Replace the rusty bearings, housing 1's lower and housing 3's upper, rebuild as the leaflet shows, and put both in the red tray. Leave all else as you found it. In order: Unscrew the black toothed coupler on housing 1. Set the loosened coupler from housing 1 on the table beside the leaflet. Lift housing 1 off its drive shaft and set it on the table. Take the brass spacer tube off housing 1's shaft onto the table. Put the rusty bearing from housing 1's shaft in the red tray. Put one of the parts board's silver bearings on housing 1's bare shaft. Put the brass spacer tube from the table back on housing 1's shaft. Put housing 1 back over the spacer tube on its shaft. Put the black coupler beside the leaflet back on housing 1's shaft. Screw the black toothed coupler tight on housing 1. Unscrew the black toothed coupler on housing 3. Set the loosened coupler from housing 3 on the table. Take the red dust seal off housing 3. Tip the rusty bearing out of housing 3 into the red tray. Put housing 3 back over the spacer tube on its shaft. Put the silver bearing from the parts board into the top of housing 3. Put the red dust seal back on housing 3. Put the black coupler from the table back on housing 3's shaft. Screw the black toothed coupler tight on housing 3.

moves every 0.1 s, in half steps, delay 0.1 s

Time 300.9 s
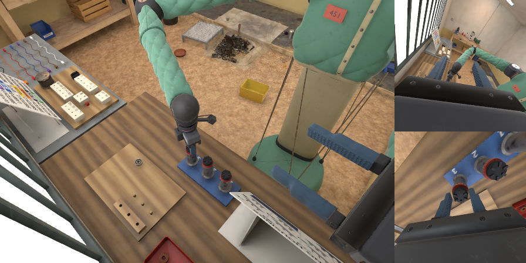C552 R486685376500600500521500402041e452609497 L527560291436510576572474564060e622647310

R504498502500610500500
R503496500501610502500e504520489
R503496500501608502460
R503496500500578500500
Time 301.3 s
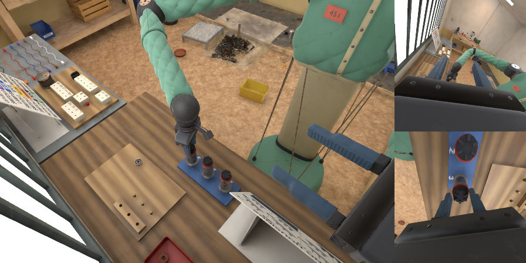C552 R486685376500600500443500418041e453613497 L527560291436510576572474564060e622646310

R503498500500534500500
hold
R503496500
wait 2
R503496500500454500500e497492487
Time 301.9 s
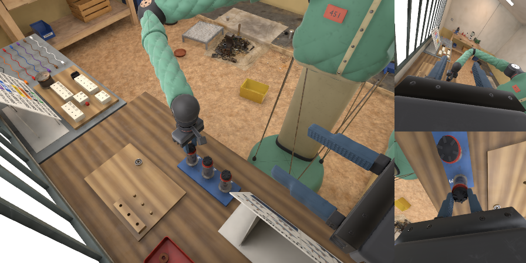C552 R486685376500600500431500427032e454614497 L527560291436510576572474564060e622647310

R503496500500408500500
R503496500500392500500
R503496500500392500500
R503496500500392500500e496486485
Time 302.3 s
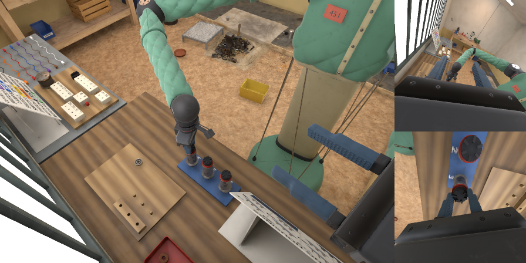C552 R486685376500600501489501401032e453611497 L527560291436510576572474564060e622647310

R503496500500392500500
R503496500500392500500
R504496502500390500500e497488487
R504496502499392498500
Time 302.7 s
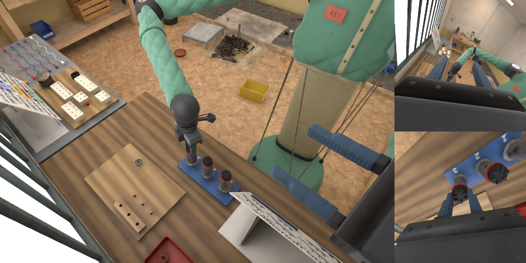C552 R486685376500600501557501418032e452608496 L527560291436510576572474564060e622647310

R503496500500390500500
R503496500500392500500
R503496500500392500500e497488484
R503496500500390500500
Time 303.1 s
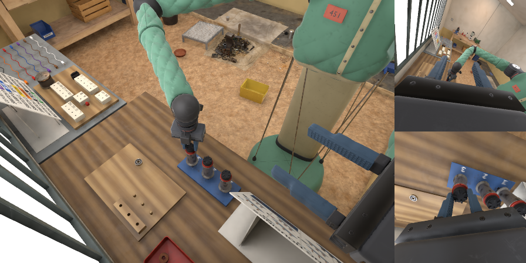C552 R486685376500600500599500486032e452605496 L527560291436510576572474564060e622647310

R504496502502392499500
R504496502500390500500e499492483
R504496502500390500500
R503496500502390499500
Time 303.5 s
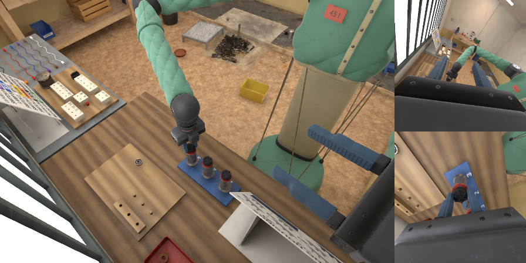C552 R486685376500600500578501563032e451602495 L527560291436510576572474564060e622647310

R503496500503392500500e498488478
R503496500501392502500
R504496502500390500500
R503496500500390500500
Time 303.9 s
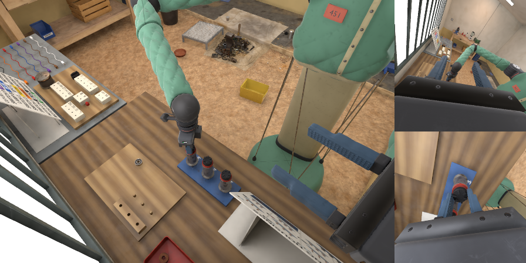C552 R486685376500600500496500600032e451598494 L527560291436510576572474564060e622646310

R503496500501390502500e497488481
R503496500501392502500
R503496500500392500500
R503496500500392500500
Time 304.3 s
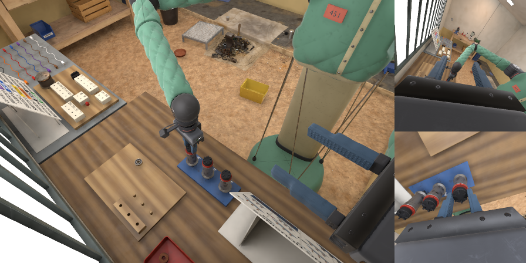C552 R486685376500600500424500565032e450595493 L527560291436510576572474564060e622647310

R503496500501392502500e497486481
R503496500501390502500
R503494500500424500500
R503492500500468500500
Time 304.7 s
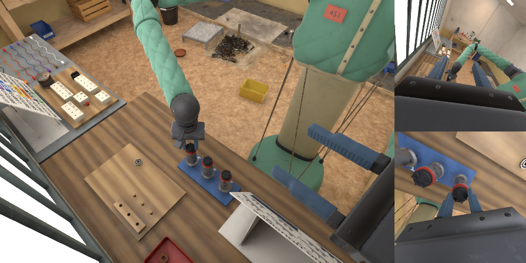C552 R486684376500600500400500499032e450593492 L527560291436510576572474564060e622647310

R501486502
R504482502
R504482502
R503488500
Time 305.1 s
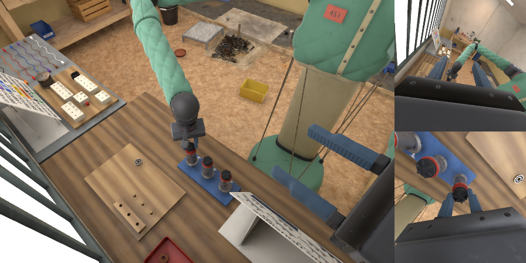C552 R486682376500600500401500484032e450592492 L527560291436510576572474564060e622647310

hold
R503496500
R503496500
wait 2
R503494500
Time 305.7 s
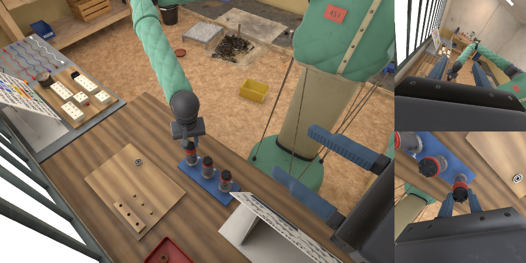C552 R486681376500600500401500485032e450591492 L527560291436510576572474564060e622647310

R503490503
R501482517500506500500
R499482537500514500500
R496500564500528500500
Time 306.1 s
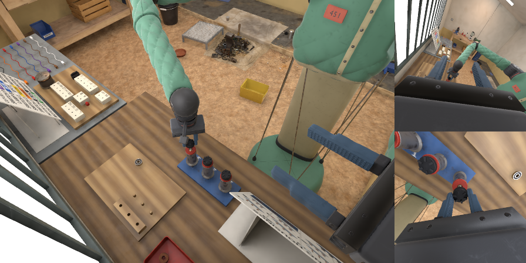C552 R485679380500600500401500490032e450590497 L527560291436510576572474564060e622647310

R492526584500538500500
R492542590500546500500
R493548589500550500500e511512569
R493556586500552500500
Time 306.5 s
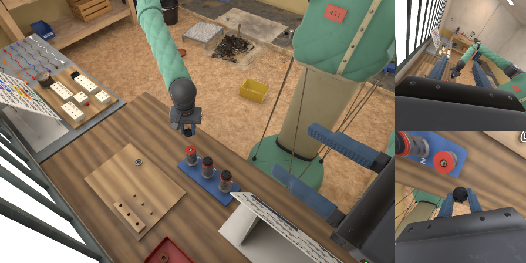C552 R483686396500600500402500518032e451592511 L527559291436510576572474564060e622647310

R491560577500552500500
R495572569500550500500
R497578559500546500500
R499580543500536500500
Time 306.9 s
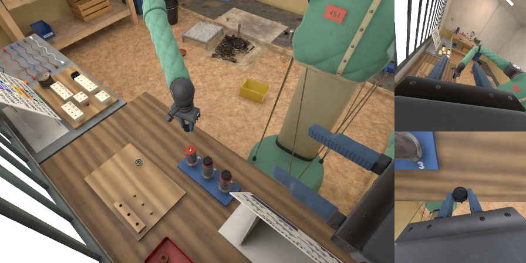C552 R481703414500600500418500557032e455597527 L527560291436510576572474564060e622647310

R499572521500526500500
R502556509
R503534503e495512473
R501516502e496508477
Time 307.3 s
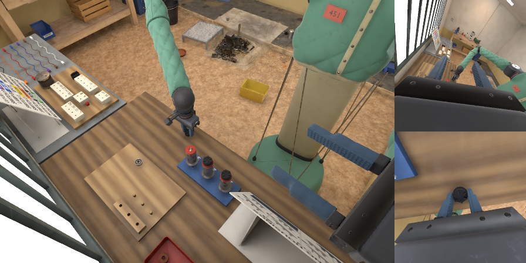C552 R481715417501600500425500566032e456602527 L526560291436510576572474564060e622647310

R503506500e497508484
hold
hold
R503498500500502500500
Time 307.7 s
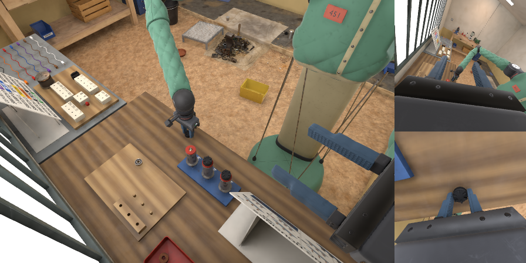C552 R481717417500600500425500566032e456602526 L527559291436510576572474564060e622647310

hold
hold
R503498497500500500515 L490508516496500495500
R503494497500500500514 L473520536490500491500
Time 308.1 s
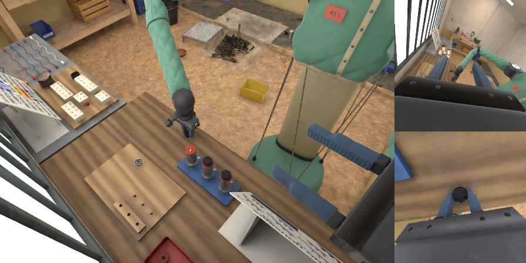C552 R481717417501600500426500567032e456602526 L526560292436512576571473565060e622647310

R503474500 L455532556486502486500e481494508
R502450499497504500515 L445542569483502483500e473494512
R498444486487526485500 L442546577479502481500e475492510
R495454473478550467500 L448550575476502481500e478488505
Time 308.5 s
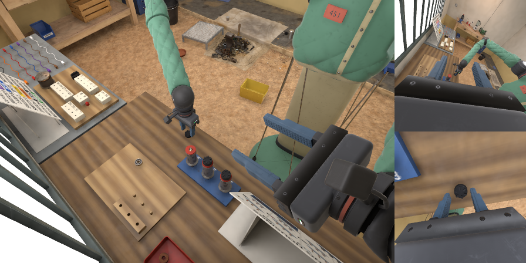C552 R481710415505600496432507573061e456599530 L513570306439529574569473567060e618646312

R494468461474560456500 L451556572471500480500e498476486
R489480455475562451500 L454566570464500478500e513464471
R490486456479558447500 L460568562462500479500
R490490456484558443500 L460574564459498479500
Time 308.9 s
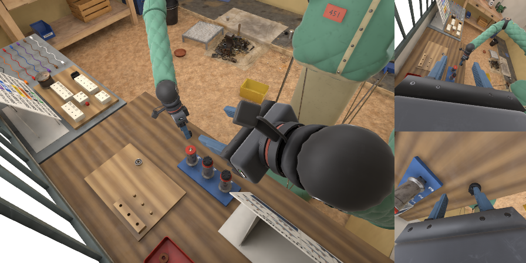C552 R479705407532590471477537590061e459599536 L502584321447555564566480573060e620641308

R490494459489554439500 L464572566459498482500
R490492459490552435500 L465574568458500483500
R491492461496546433500 L468574565457500486500
R492490460499542430500 L473574564458502490500e471490511
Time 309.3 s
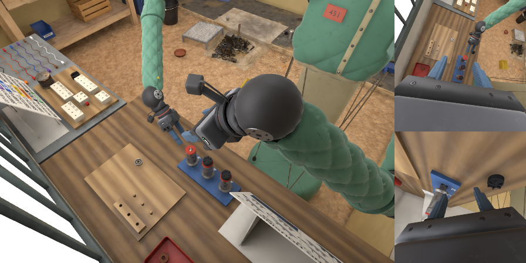C552 R476704399552571452525541588061e459603536 L494599334454576545564493577060e617638308

R496490454500538428500 L476576562460508492500
R500490453501532429500 L478576558461512494500
R510488453505524434500e499558449 L480580558459518495500
R518490456505516444500 L486582558461524494500
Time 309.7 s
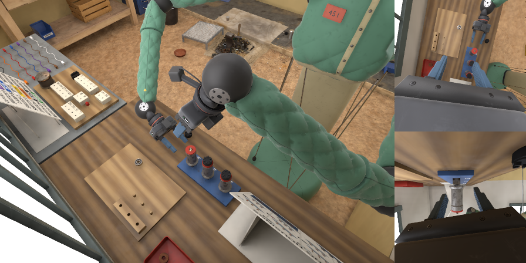C552 R475703389567539437563515577061e460614531 L488617347461589522569512572060e613636309

R523492468502508467500 L490584557462532492500
R520496481501504489500 L494586555463536489500
R515494490 L498588554469542487500
R510496497 L499590552474546485500
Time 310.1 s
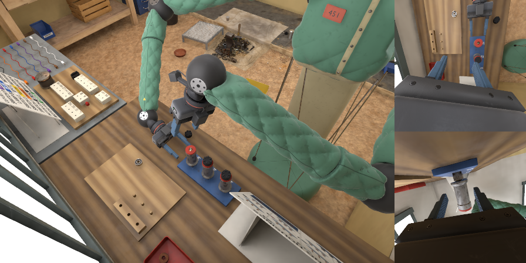C552 R479702383571526434568499573061e460620526 L485639361472596503587524543060e607634312

R504498499498500501500 L501594551479552481500
R502498499 L503592547485554479500
L504598546491556476500
L506594542495552475500
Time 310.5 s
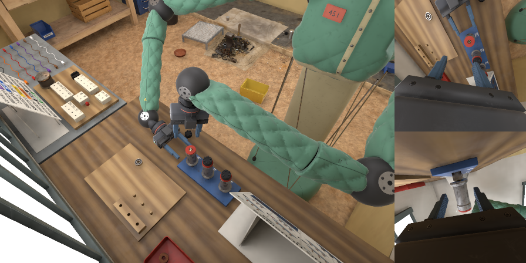C552 R479702382571526434568500573061e460621525 L485660371488599499599512502060e602634316

L508592532498540478500
L508578522501524486500
L508556509502512493500
L505534503
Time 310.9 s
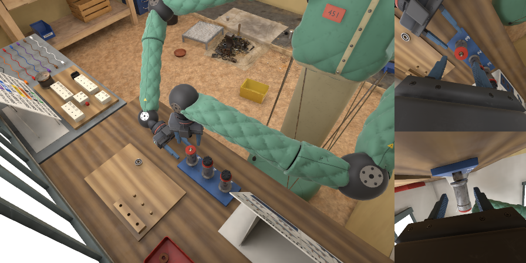C552 R479702382571526434568500573061e460620525 L486677376500600500598500481060e599637320

L503514500
L503506500
L503500500
hold
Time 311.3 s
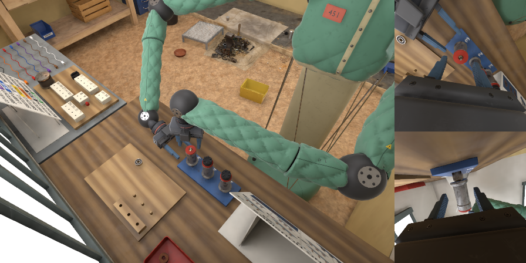C552 R479702382570526434568500573061e460620525 L486681376500600500598500480060e599639321

hold
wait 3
L503498497
hold
hold
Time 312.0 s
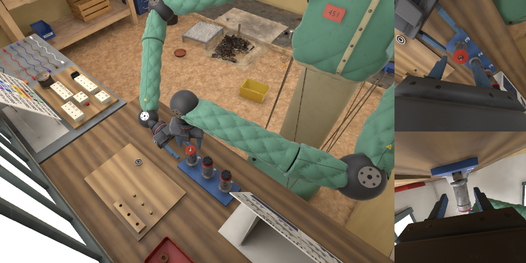C552 R479702382570526434568500573061e460620525 L486681376500600500598500480060e599639321

L503496500
hold
R506496498 L503498500
R520496486 L504508502
R532498473 L505520503500502500500
R537498469 L505524503
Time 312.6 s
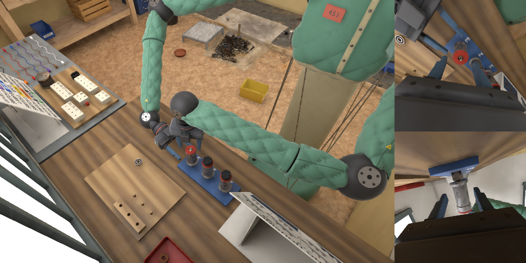C552 R482702380570526434568500573061e460621525 L486682376500600500598500480060e600639321

R535496471 L504522502
R526496478e497510471 L503514500
R517498486 L503506500e493512514
R509496495 L501502502e493510514
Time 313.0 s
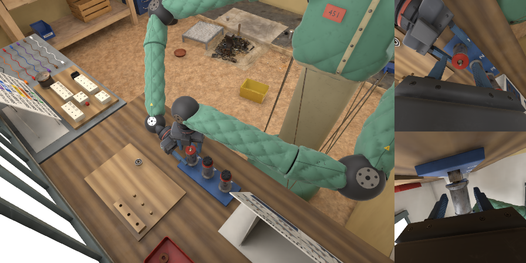C552 R488702374570526434568500573061e459623520 L486687376500600500598500479060e600642322

hold
L503496500
R503498500500500500460 L504496499500500500460
R502498499500500500460 L503496500500500500460
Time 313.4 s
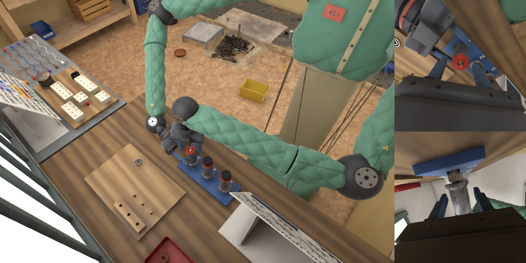C552 R488702374570526434568500573061e460623520 L486688376500600500598500479052e600643322

R503496500500500500460 L503496500498500501460
R503496500500500500460 L503496500498500501490
R503496500500500500490 L503496500500500500490
R503496500500500500490 L503496500500500500490
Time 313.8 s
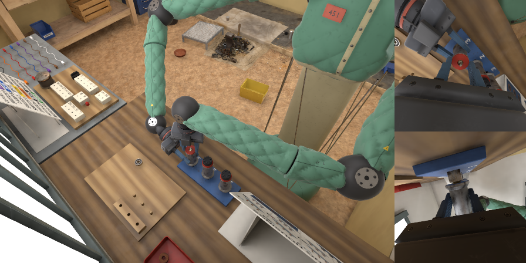C552 R488702374570526434569500573037e460623520 L486687376500600500598500480039e600642322

R503496500500500500490
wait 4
L503492500
L504488502
L504486502
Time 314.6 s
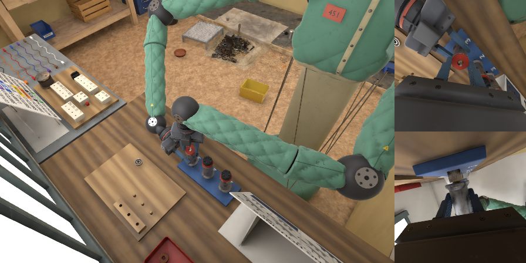C552 R488702374570526434569500573037e460623520 L486687376500600500598500480029e600642322

L503486500501500502471
L503478500
L503472500500500500500
L503472500
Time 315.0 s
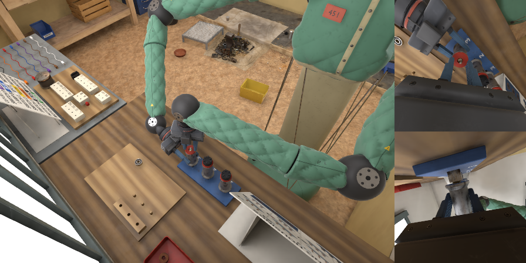C552 R488702374570526434569500573037e460623520 L486684376499600500598500480010e600641322

L503474500
L503484500
L503492500
hold
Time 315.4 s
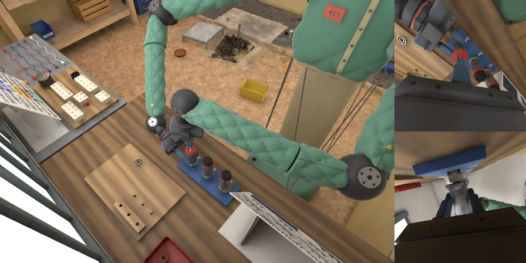C552 R488702374570526434569500573037e460623520 L486680376500600500598500480000e599639321

hold
L504498502500500500540
L504498502500500500540
L503496500500500500540
L503496500500500500540
L503496500500500500540
L503498500500500500540
L503496500500500500540
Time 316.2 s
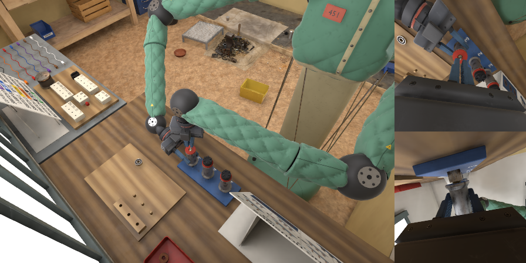C552 R488702374570526434569500573037e460623520 L486680376500600500598500480027e599639321

L503496500500500500532
hold
hold
L504506502
L504520502
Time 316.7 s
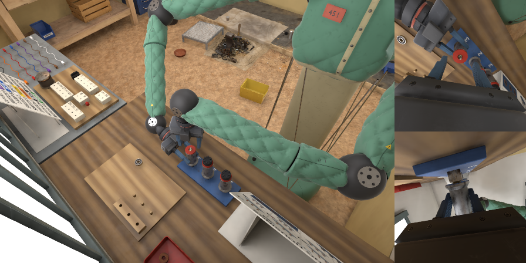C552 R488702374570526434569500573037e460623520 L486680376500600500598500480059e599639321

L503530500
L503528500
L503522500
L503514500
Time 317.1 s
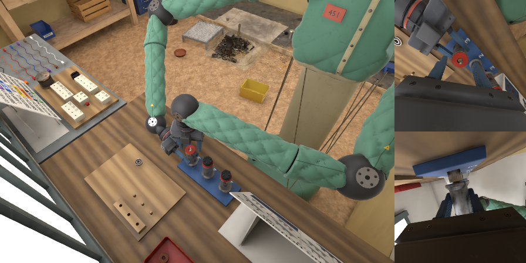C552 R488702374570526434569500573037e460623520 L486686376500600500598500480059e600642322

L503506500
hold
hold
L504496502500500500460
L504496502500500500460
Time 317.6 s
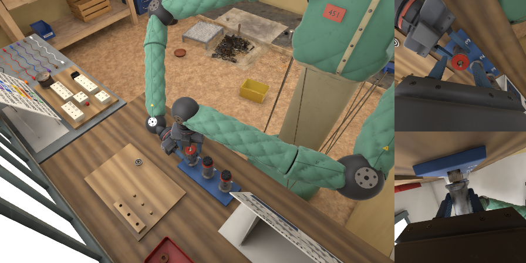C552 R488702374570526434569500573037e460623520 L486688376500600500598500480059e600643322

L503498500501500502460
L503498500501500502460
hold
hold
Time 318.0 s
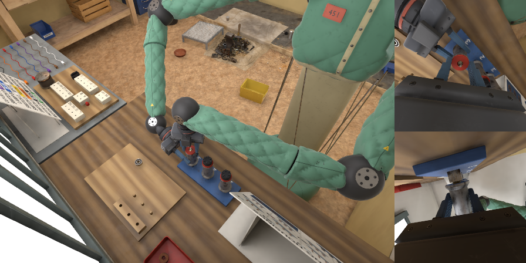C552 R488702374570526434569500573037e459623520 L486688376500600500598500480039e601643322

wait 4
L503494500
L503488500
L503484500
L503482500
R504496502 L503478500
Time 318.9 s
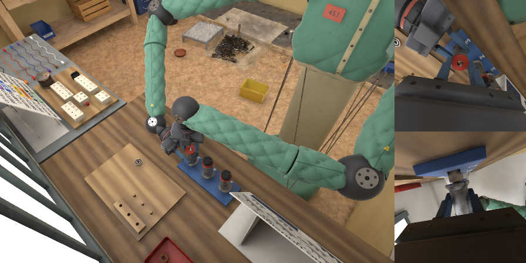C552 R488702374570526434569500573037e460623520 L486687376500600500598500480039e600642322

L503472500
L503472500
L503474500
L503482500
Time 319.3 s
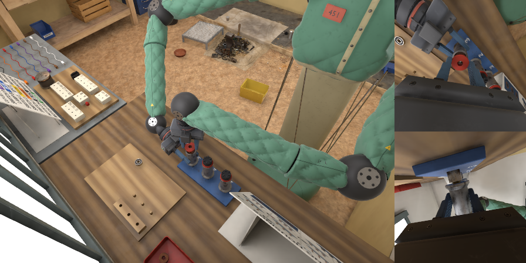C552 R488702374570526434569500573037e460623520 L486682376500600501598500480039e600640321

hold
L504498502
hold
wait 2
L503482482497498503500
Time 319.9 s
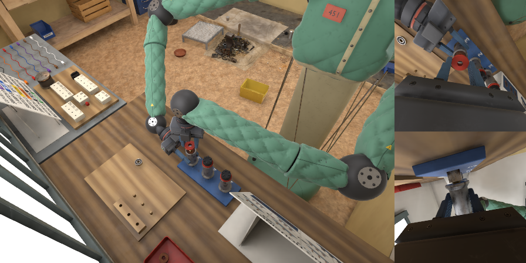C552 R488702374570526434569500573037e460623520 L486680376500600501598500480039e600639321

R503494500 L502466462495496504500
R503480500 L498446442494496505500
R503462500 L495432429491494508500
R503432500 L491422424491492510500
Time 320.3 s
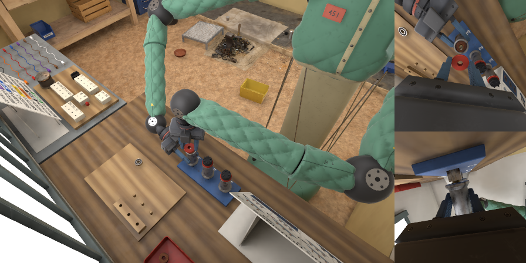C552 R488701374570526434569500573037e459623520 L486675369498600497598502482039e601635317

R503406500 L491422427492494509500
R501390502e490454513 L491420427491494508500
R503394495503500500500e488454502 L490420425489492509500
R502422465513502497500 L490420425489492509500
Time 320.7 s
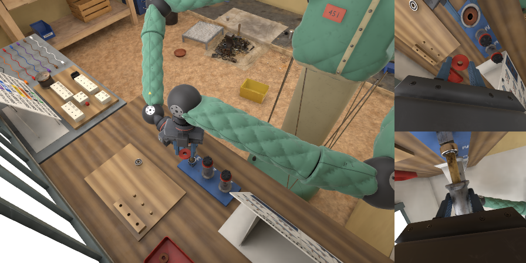C552 R488680374570526434569500573037e458611526 L483656350491599489599508487039e604622309

R502460431526504491500 L491422430492492509500
R501490411537506488500 L492420428492490509500
R499508402542510488500 L495414429492490509500
R500518403548514489500e478470367 L500412435492490509500
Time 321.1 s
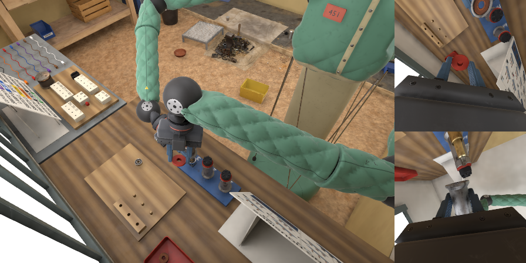C552 R488673362570533437570483569037e454608514 L481641336486598483599513492039e606614305

R502520405551516489500 L501410439492490509500
R501520408552518491500 L502412443492490506500
R501524408555522491500 L502414449494490505500
R500526409553526492500 L501438463497492505500
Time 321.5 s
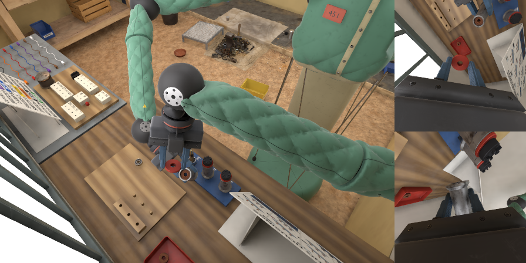C552 R487679340568549445574454549037e451599487 L480623322482595476598518499039e608603301

R499526408552528493500e519454344 L499458477498494504500
R499526408549528496500 L500480490e486498509
R499526408547530497500 Le483508511
R500530409544530500500
